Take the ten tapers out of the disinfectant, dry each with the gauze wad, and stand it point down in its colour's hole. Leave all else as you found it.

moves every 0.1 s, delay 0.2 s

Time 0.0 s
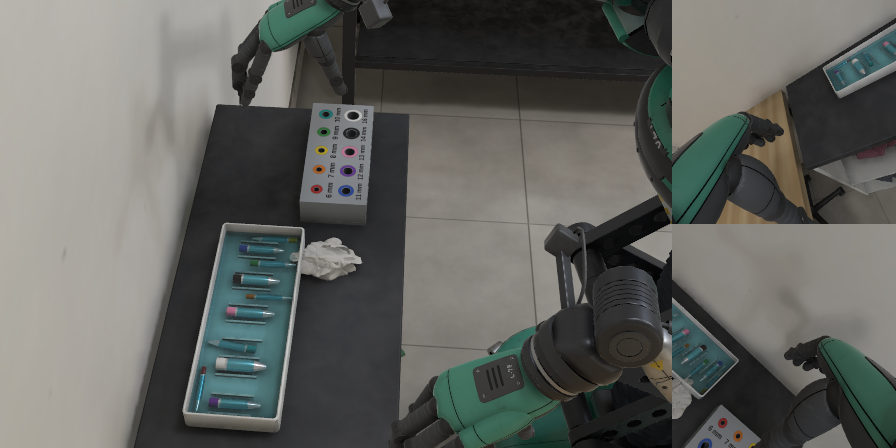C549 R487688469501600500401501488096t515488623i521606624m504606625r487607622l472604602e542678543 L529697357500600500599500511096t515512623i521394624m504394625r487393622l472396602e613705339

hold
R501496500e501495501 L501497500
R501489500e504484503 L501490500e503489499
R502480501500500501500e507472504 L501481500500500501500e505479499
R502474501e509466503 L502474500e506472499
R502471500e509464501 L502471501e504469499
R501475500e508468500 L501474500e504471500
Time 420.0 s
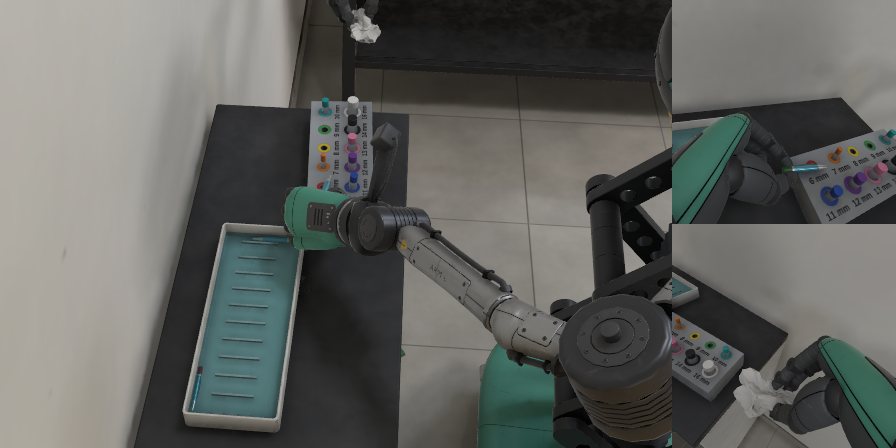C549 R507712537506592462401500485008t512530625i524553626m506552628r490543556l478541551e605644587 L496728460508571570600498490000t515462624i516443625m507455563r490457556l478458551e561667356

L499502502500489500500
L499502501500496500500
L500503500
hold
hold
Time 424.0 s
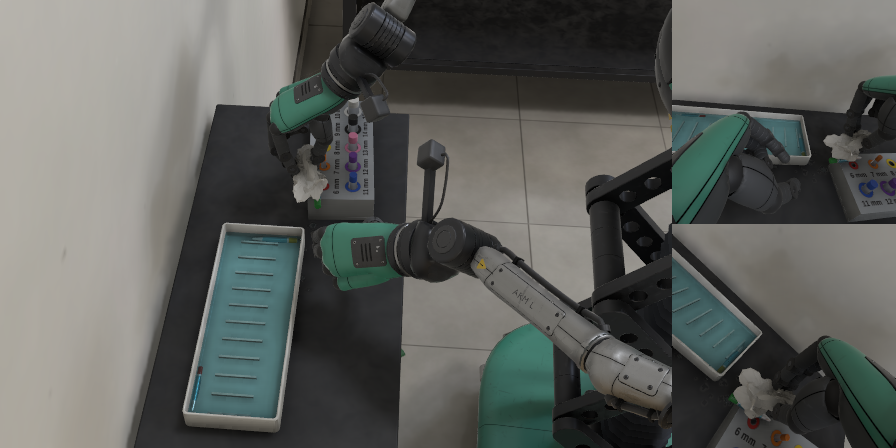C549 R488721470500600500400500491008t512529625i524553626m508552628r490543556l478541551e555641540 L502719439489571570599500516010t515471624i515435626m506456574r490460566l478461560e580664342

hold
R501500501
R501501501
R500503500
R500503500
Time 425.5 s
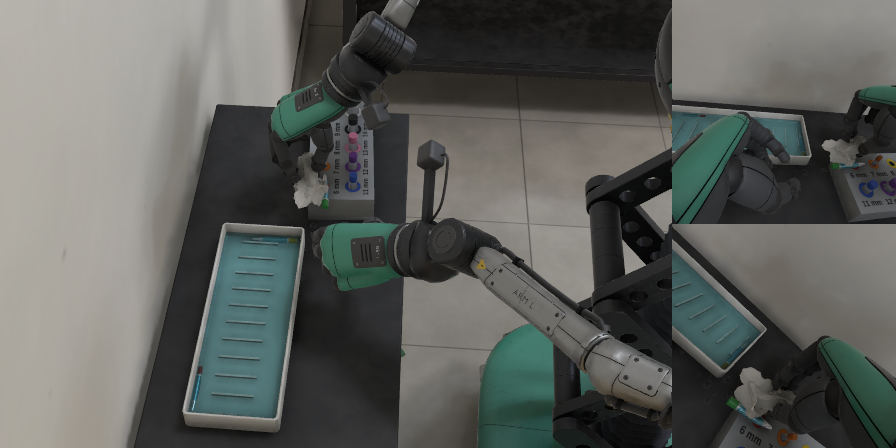C549 R488725470500600499400500491008t512529625i524553626m508552628r490543556l478541551e555643540 L502719439489571570599500516010t515471624i515435626m506456574r490460566l478461560e580664342

hold
R501500500
R502500500
R504500500e500496499
R505500500
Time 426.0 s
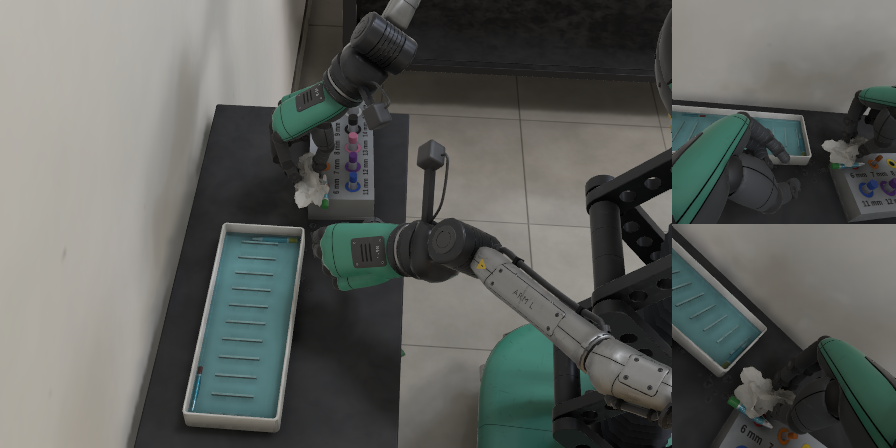C549 R489725470500600499400500491008t512529625i524553626m508552628r490543556l478541551e555643540 L502719439489571570599500516010t515471624i515435626m506456574r490460566l478461560e580664342

R505499499
R506500500501500500500
R505500500
R505500500
R505500500
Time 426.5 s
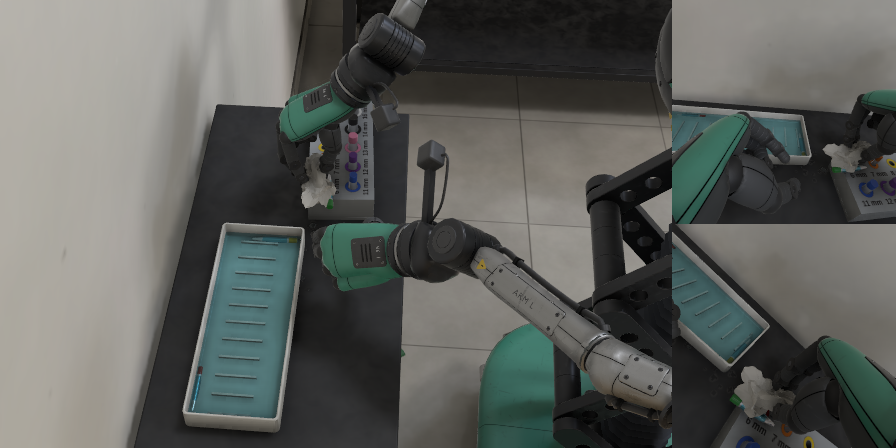C549 R491725469500600500400500491008t512529625i524553626m508552628r490543556l478541551e555642540 L502720439489571570599500516010t515471624i515435626m506456574r490460566l478461560e580664342

R505500500
R504500500
R504500500
hold
hold
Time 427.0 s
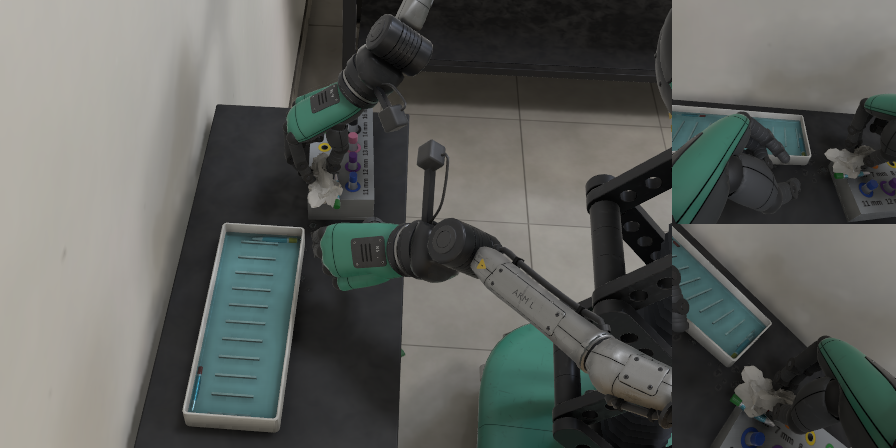C549 R493725469500600500400500491008t512529625i524553626m508552628r490543556l478541551e555641541 L502719439489571570599500516010t515471624i515435626m506456574r490460566l478461560e580664342

hold
hold
R500497499
R500495498500501501500
R500493497
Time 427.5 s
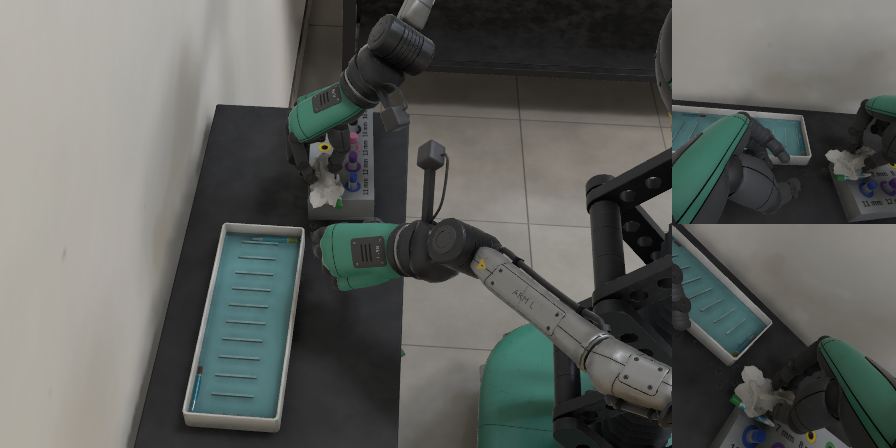C549 R494725469500600500400500491008t512529625i524553626m508552628r490543556l478541551e555641541 L502719439489571570599500516010t515471624i515435626m506456574r490460566l478461560e580664342

R500493496500501500500
R502493495500503500500
R504494493500504500500
R507496492500504500500
R508498493500504500500
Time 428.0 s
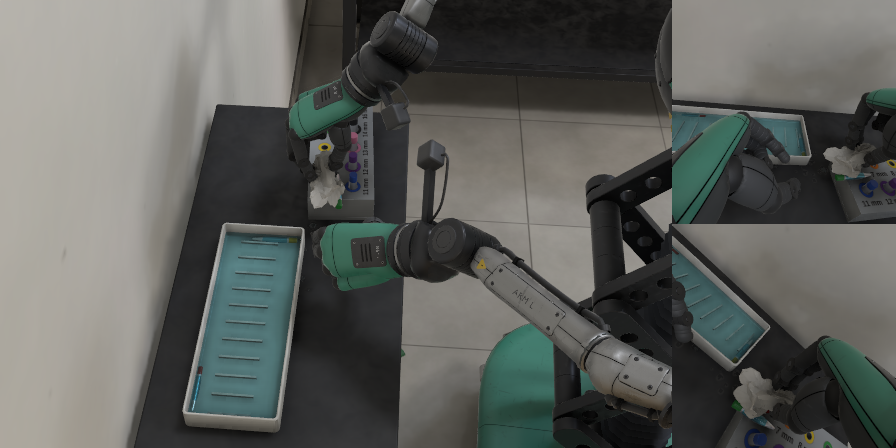C549 R494722468499600500400499494008t512529625i524553626m508552628r490543556l478541551e555640540 L502719439489571570599500516010t515471624i515435626m506456574r490460566l478461560e580664342

R509500496
R509502498
R506504500
R503506500
R501506500
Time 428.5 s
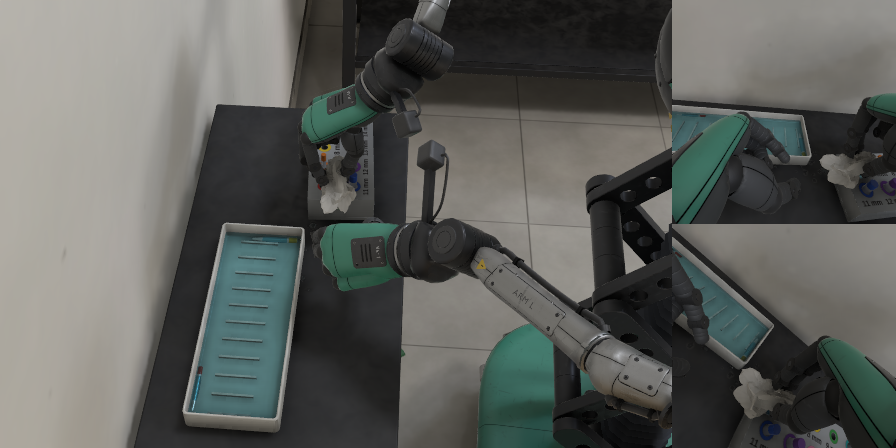C549 R498722465499600500400499498008t512529625i524553626m508552628r490543556l478541551e555640538 L502719439489571570599500516010t515471624i515435626m506456574r490460566l478461560e580664342

R501505500
R501505500
R500505500
R498504501500499500500t505521494
R497503502500497500500t505524493i498489496m497487493
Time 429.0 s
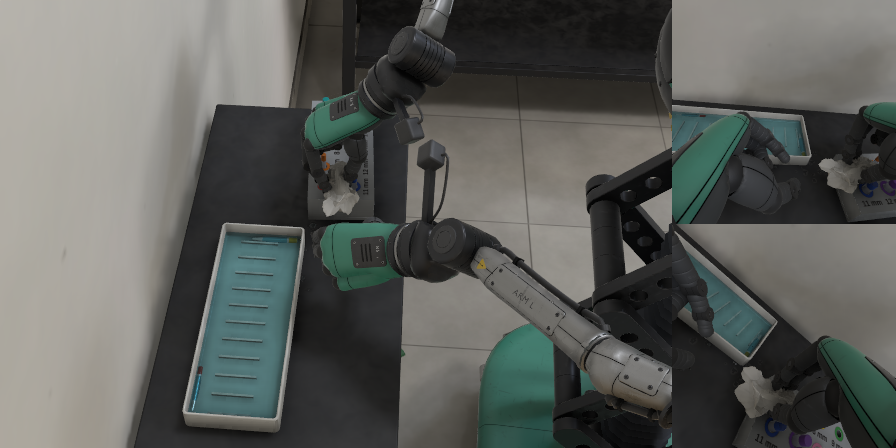C549 R499724465499600500400499498008t512529625i524553626m508551628r490543556l478541551e554641538 L502719439489571570599500516010t515471624i515435626m506456574r490460566l478461560e580664342

R496502503500496500500t505527491i497488495m497485492
R495501503500496500500t506530489i496486494m499484490
R495501503500497500500t506532488i495485494m502484491
R495501503500498500500t506534486i496484493m497482489
R495501503501498500500
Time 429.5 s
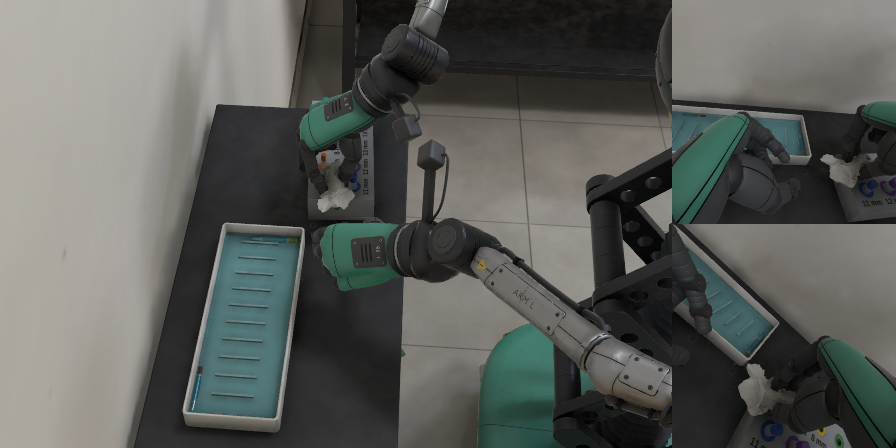C549 R497725466499600500400499493006t513530625i524553626m508550627r490543556l478541551e555642539 L502719439489571570599500516010t515471624i515435626m506456574r490460566l478461560e580664342

R496500502
R496500502500498500500i492487494m497482489
R497500502
Rt507525491i494491496m497485491
R499500500t506517495i498493497m498488494l500501499
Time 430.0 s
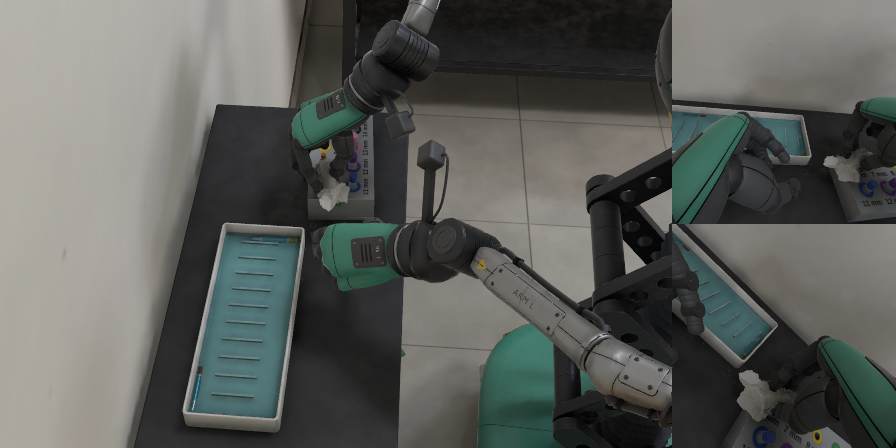C549 R495725467500600500401500490004t510532625i525551626m507552628r490543556l478541551e555642540 L502719439489571570599500516010t515471624i515435626m506456574r490460566l478461560e580664342

hold
R500500500m497488494
hold
hold
hold
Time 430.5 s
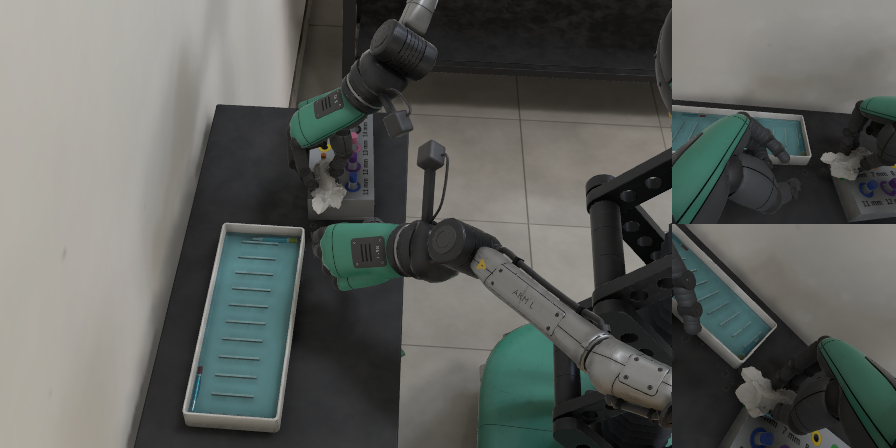C549 R494725467500600500401500490007t511530625i524554626m506552628r490543556l478542550e555642540 L502719439489571570599500516010t515471624i515435626m506456574r490460566l478461560e580664342

hold
hold
R500498500
R500495500
R500493500500501500500
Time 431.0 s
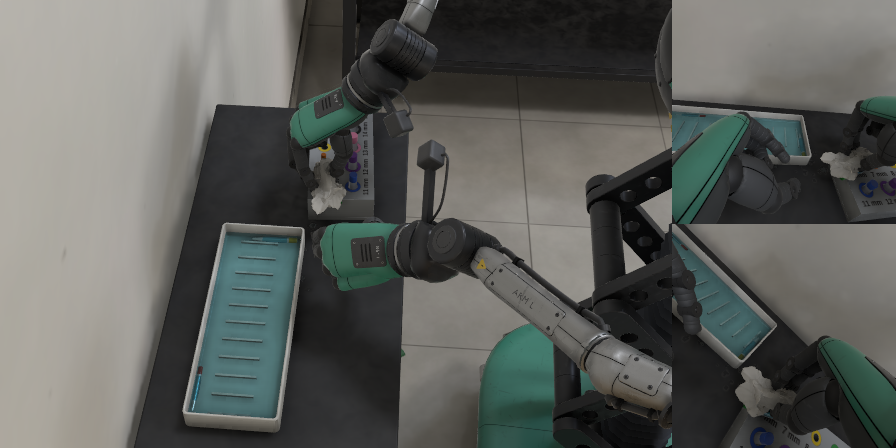C549 R494725467500600500401500490008t512530625i525554626m506552628r490543556l478542550e555642540 L502719439489571570599500516010t515471624i515435626m506456574r490460566l478461560e580664342

R501493499
R503493497
R506495496
R508497495
R508498495
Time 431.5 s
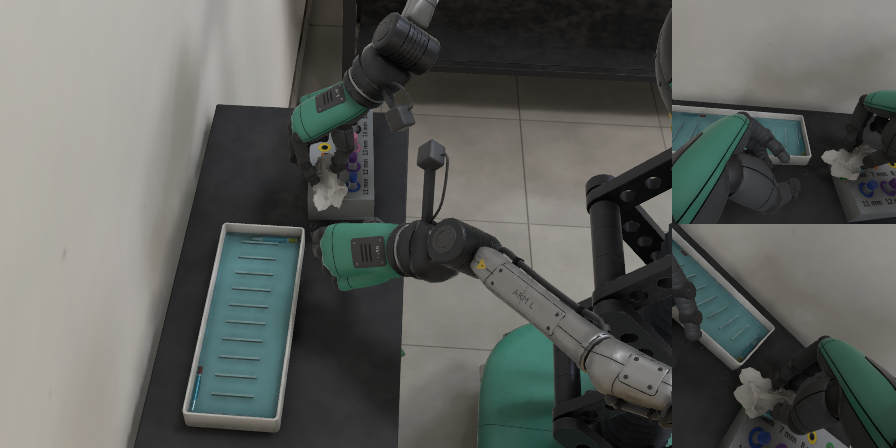C549 R495722467500600500400500491008t512530625i524554626m506552628r490543556l478542550e555640540 L502719439489571570599500516010t515471624i515435626m506456574r490460566l478461560e580664342

R506500496
R505503497
R504506499
R502506500
R500506500
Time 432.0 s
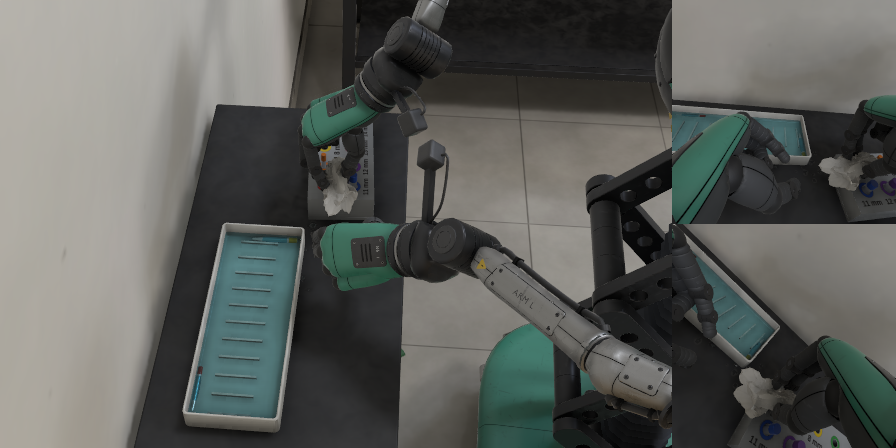C549 R498722465500600500400500491008t512530625i524554626m506552628r490543556l478542550e555640540 L502719439489571570599500516010t515471624i515435626m506456574r490460566l478461560e580664342

R500505500
R500505500
R499504500t505521494i497490496m499488493
R497503500t505524493i497488496m499486493
R495502500t505527491i497487495m500485492
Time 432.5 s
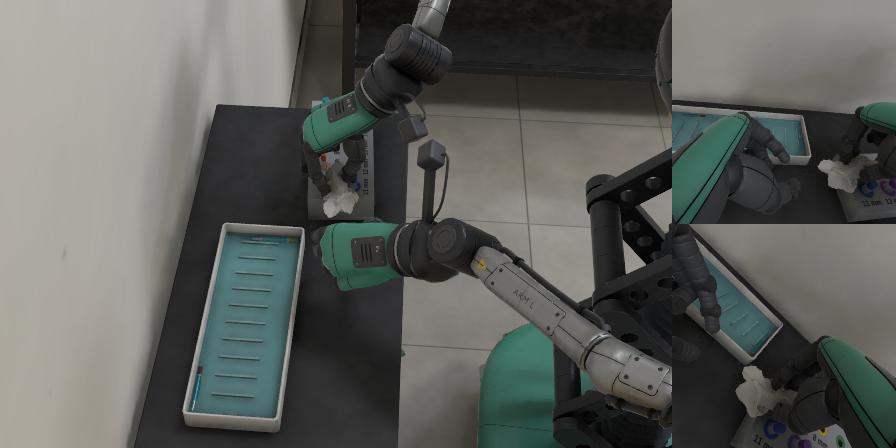C549 R498725465500600500400500491008t512530625i524554626m506552628r490543556l478542550e555641539 L502719439489571570599500516010t515471624i515435626m506456574r490460566l478461560e580664342

R494502500t505529489i496486494m501485491
R493502500t505532488i495485493m502484490
R493501501t506534486i495484493m499482489
R493501501
R494501501
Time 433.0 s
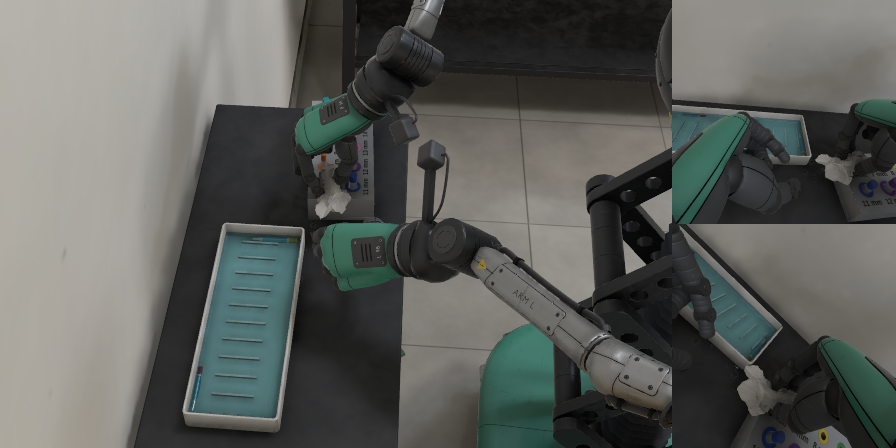C549 R496725464500600500400500491006t512531625i524552626m506551627r490543556l478542550e554642538 L502719439489571570599500516010t515471624i515435626m506456574r490460566l478461560e580664342

R494501501i493486494
R494500501t506526491i494491496m497485492
R495500500t506521494i496492497m498488493
Rl500499501
Rt506523493i498490496m496487493r500500501l501499501
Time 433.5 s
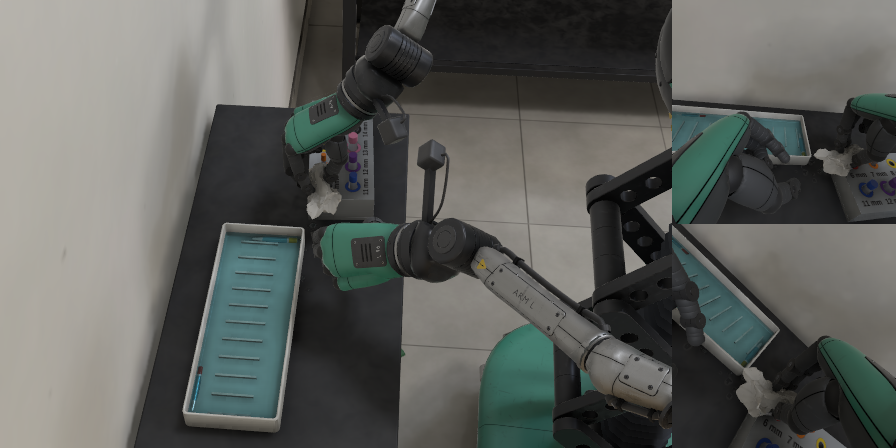C549 R493725465500600500400500491006t510531625i523552626m508551628r490543556l478542550e554643537 L502719439489571570599500516010t515471624i515435626m506456574r490460566l478461560e580664342

Rt507525492i497489495
Rm496486492l501500501
Rt507527491i497489495m496485492r500500501 Lt500502500i500498499
R500500501t507528490i498488495m497484491
R500499500t507529490i498487495 Li500498500
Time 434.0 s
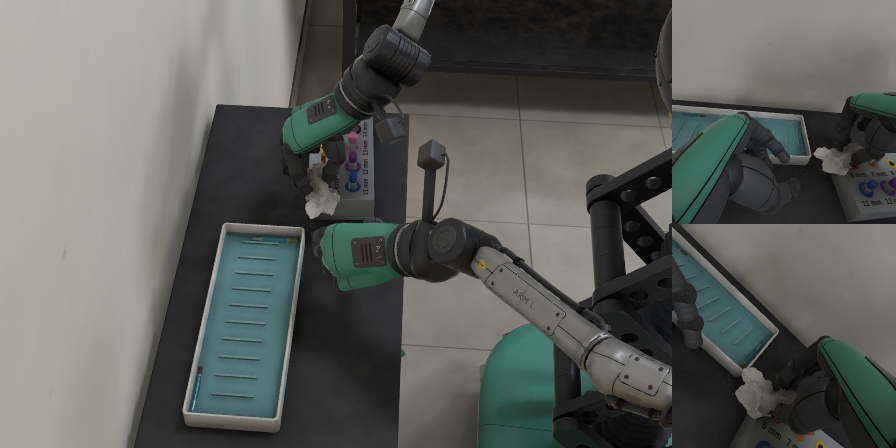C549 R492725465500600500400500491006t510530625i523552626m506551628r490543557l479541552e554643537 L502719439489571570599500516010t515471624i515435626m506456574r490460566l478461560e580664342

R500497500t507530489
R500494500t507527491i496489496m497485492r499500499
R500491501t506519495i497494497m497489494r499500498l500500499
R500488501
R500484505i497493497
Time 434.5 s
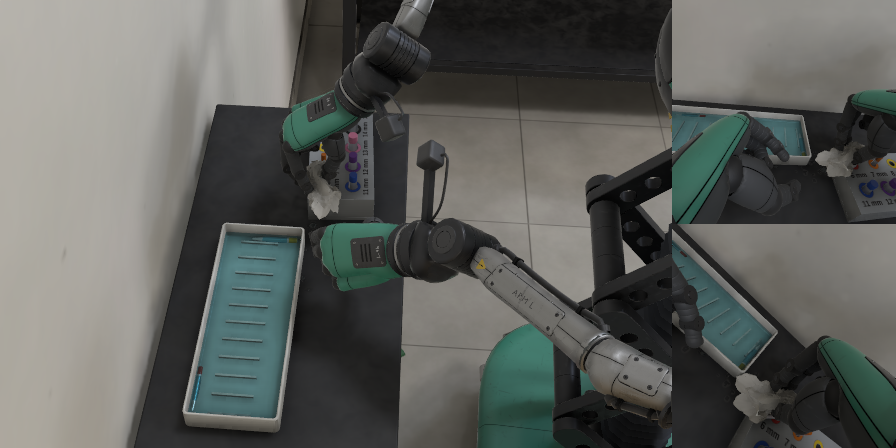C549 R492724465500600500400500491006t509531625i525551626m507552628r490543557l479542552e554642537 L502719439489571570599500516013t515473624i515433625m506456574r490460566l478461560e580664342

R501482511499500500500 L500500502
R504483524497500500500r500501500 L499501509500498500500
R507486536495499499500 L498501520500495500500
R510490548493499499500t506521494i498491497m497488494 L497503532500491500500e479522519
R511492553492499499500 L496505540500489500500e473528527
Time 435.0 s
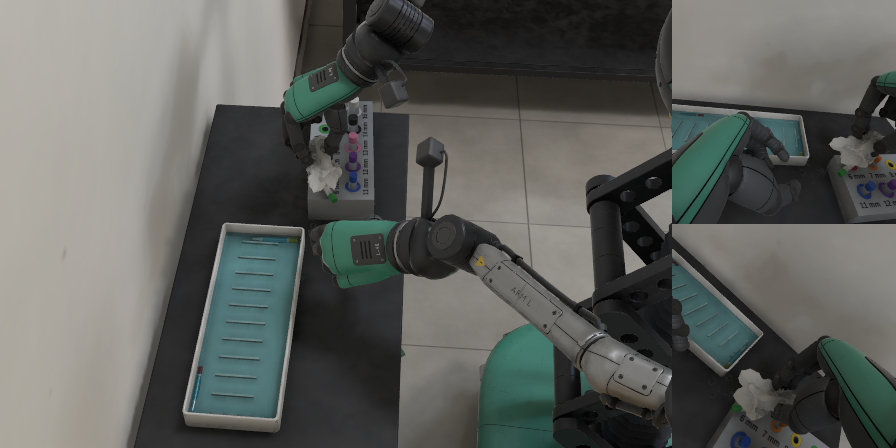C549 R493716471500600498400499491008t510530625i524553626m508551628r490543556l478542551e557638543 L502720441488571570598500518013t515473624i515433625m506456574r490460566l478461560e579665343

R512493556492499499500t506524493i497489496m497487493 L496507539500490500500
R512493555492498499500t505521494i497491496m498488493e540499545 L497508532500492500500
R512494554492498499500t506524493i497490496m498486493e542501540 L498506522500494501500
R512497554492498498500t505521494i498491497m497488494r500500499e544503536 L499505514500496501500
R512499555492499498500t506524493i498490496m496487493e542505530 L500502506500498500500
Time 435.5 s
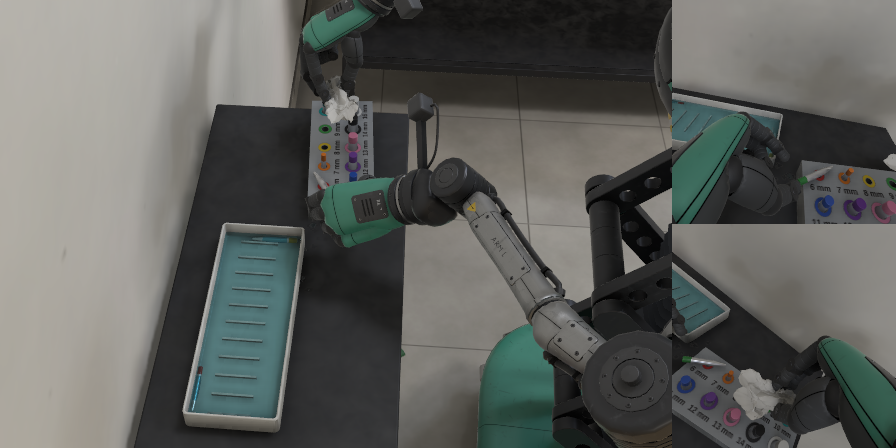C549 R499712498501599483401499488007t511530625i524552626m509551628r490543556l478542551e574637568 L499723459477571567594499533014t515473624i515433625m506456574r490460566l478461560e568677355

R512501555491499499500t505519495i498492497m497488494 L500500502
R512503555492498498500
R511502554492498499500
R509502545493499499500
R507502534495499499500
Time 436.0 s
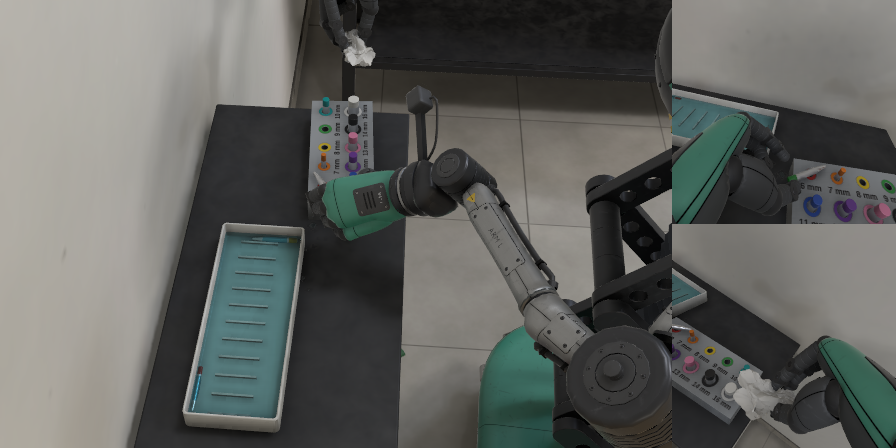C549 R505711526504595469401500486007t511530625i525553626m508552628r490543556l478542551e596640584 L499724461475571566594500535014t515473624i515433625m506456574r490460566l478461560e566681359

R504500518t505521494i497491496m498488493
Rt505520495i497492497
hold
Ri498492497m496489494
R500500500
